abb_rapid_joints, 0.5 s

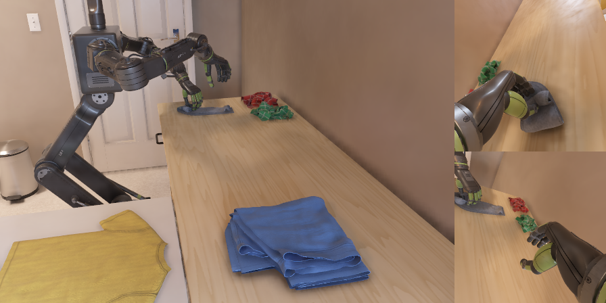R joints 84 71 -72 112 97 -55 -6, 476 -232 1030, 12 13 -98, 69 71 17, 43, tips 15 18 124, 21 76 125, 4 76 125, -12 76 122, -28 78 109. L joints 62 61 -88 118 63 -36 6, 405 149 808, 3 -6 -100, -57 82 -6, 25, tips 15 -28 124, 21 -67 126, 4 -68 125, -12 -68 122, -28 -70 109. Torso joints 392. Base. Camera 227 -1776 1423, 17 90 -41, 98 -19 -2
T_ROB_R: MoveAbsJ [83.9,71.0,-72.1,112.0,97.3,-55.0,-5.9], vmax, fine, tool0;
T_ROB_R: g_MoveTo 42.7;
T_ROB_R: Set_thumb [15.1,17.9,124.3];
T_ROB_R: Set_index [21.0,75.6,124.9];
T_ROB_R: Set_middle [4.3,75.7,124.8];
T_ROB_R: Set_ring [-12.4,75.9,121.8];
T_ROB_R: Set_little [-27.8,78.2,109.4];
T_ROB_L: MoveAbsJ [62.0,61.4,-88.1,118.2,63.1,-36.0,6.2], vmax, fine, tool0;
T_ROB_L: g_MoveTo 24.7;
T_ROB_L: Set_thumb [15.5,-27.9,124.2];
T_ROB_L: Set_index [21.0,-67.4,125.6];
T_ROB_L: Set_middle [4.0,-67.7,125.2];
T_ROB_L: Set_ring [-12.4,-67.9,121.9];
T_ROB_L: Set_little [-27.8,-69.9,109.4];
Set_torso [392.5];
Set_base [0.0,0.0,0.0];

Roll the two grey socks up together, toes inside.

T_ROB_R: Set_thumb [15.2,17.8,124.1];
T_ROB_R: Set_index [21.0,76.3,124.7];
T_ROB_R: Set_middle [4.3,76.5,124.8];
T_ROB_R: Set_ring [-12.5,75.6,121.6];
T_ROB_R: Set_little [-27.8,78.3,109.4];
T_ROB_L: MoveAbsJ [62.2,63.8,-88.6,119.4,65.1,-36.7,4.2], vmax, fine, tool0;
T_ROB_L: g_MoveTo 27.5;
T_ROB_L: Set_thumb [15.3,-24.9,124.1];
T_ROB_L: Set_index [21.0,-67.3,125.6];
T_ROB_L: Set_middle [4.1,-67.9,125.3];
T_ROB_L: Set_ring [-12.4,-68.1,122.2];
T_ROB_L: Set_little [-27.8,-68.9,109.6];
Set_base [-0.1,0.1,0.0];
